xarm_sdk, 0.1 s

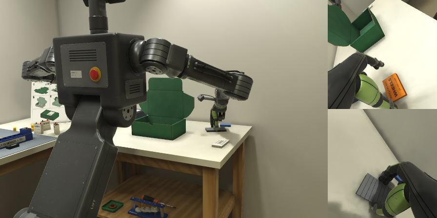R 594 -235 820, 2 1 -100, 88 48 2, 50, tips 15 14 125, 23 80 126, 6 78 126, -10 40 66, -22 39 59. L 395 333 856, 0 -1 -100, -4 100 -1, 91, tips 15 6 125, 24 -98 127, 6 -100 125, -10 -41 66, -21 -39 60. Base. Camera -774 -676 1184, 87 47 -18, 47 -88 -3
right.set_servo_cartesian([594.3, -235.1, 819.6, 178.8, 0.0, 118.9])
right.set_gripper_position(445)
right.move_thumb(15.4, 13.7, 124.5)
right.move_index(23.5, 79.8, 126.0)
right.move_middle(6.4, 78.2, 125.5)
right.move_ring(-9.7, 40.4, 65.9)
right.move_little(-21.5, 39.0, 59.4)
left.set_servo_cartesian([394.6, 332.6, 856.4, -179.2, -0.3, -177.5])
left.set_gripper_position(804)
left.move_thumb(14.8, 6.5, 124.6)
left.move_index(23.7, -98.3, 126.6)
left.move_middle(6.3, -100.2, 125.1)
left.move_ring(-9.8, -40.6, 65.7)
left.move_little(-20.9, -39.0, 59.6)
base.move(0.0, 0.0, 0.0)

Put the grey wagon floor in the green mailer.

right.set_servo_cartesian([592.3, -235.8, 812.5, 179.1, 0.1, 118.9])
right.set_gripper_position(336)
right.move_thumb(15.3, 14.2, 124.5)
right.move_index(23.4, 76.2, 125.9)
right.move_middle(6.4, 78.2, 125.6)
right.move_ring(-9.7, 40.4, 66.1)
right.move_little(-21.2, 39.0, 59.7)
left.set_servo_cartesian([394.4, 332.8, 856.4, -179.2, -0.3, -177.5])
left.move_thumb(14.9, 6.6, 125.1)
left.move_index(24.2, -102.5, 125.0)
left.move_middle(6.4, -100.0, 125.1)
left.move_ring(-9.8, -40.2, 65.9)
left.move_little(-21.0, -39.0, 59.3)
